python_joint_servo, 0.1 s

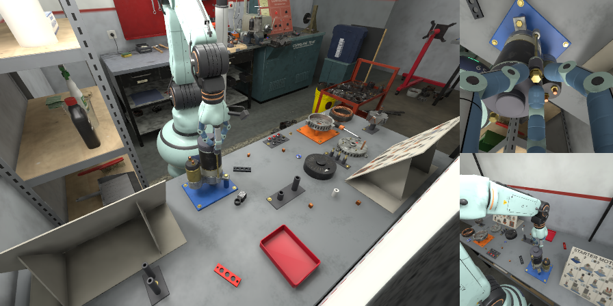R joints 10 -5 120 1 60 69, 339 -56 259, 0 0 -100, 18 -98 0, 19, tips 0 -17 146, 15 9 146, -15 9 147. Torso joints 308. Base. Camera 802 -302 658, -64 41 -65, 55 84 -1
arm.servo_j([0.168, -0.091, 2.095, 0.020, 1.046, 1.211])
arm.gripper.move(0.019)
arm.move_thumb(0.000, -0.017, 0.146)
arm.move_index(0.015, 0.009, 0.146)
arm.move_middle(-0.015, 0.009, 0.147)
torso.move(0.308)
base.move(0.000, 0.000, 0.000)

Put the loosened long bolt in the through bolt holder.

arm.servo_j([0.168, -0.090, 2.097, 0.020, 1.042, 1.710])
